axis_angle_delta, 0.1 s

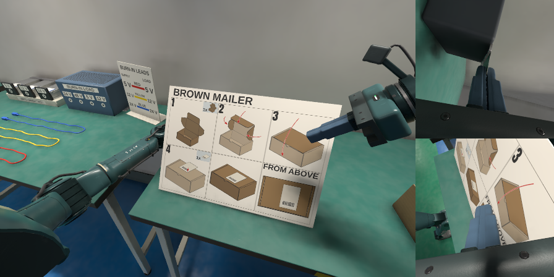R 462 -70 237, 8 70 -71, 100 -10 1, 0. L 679 211 78, 76 -65 -4, 7 1 100, 0. Base. Head 20 37. Camera 110 30 452, 75 27 -60, 34 -94 0

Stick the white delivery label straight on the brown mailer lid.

right position: 0.0 0.0 0.0; gripper: 0.0
left position: 0.1 0.0 -0.1; rotation: 0.20 0.78 0.59 0.4; gripper: 0.0
base: 0.0 0.0 0.0
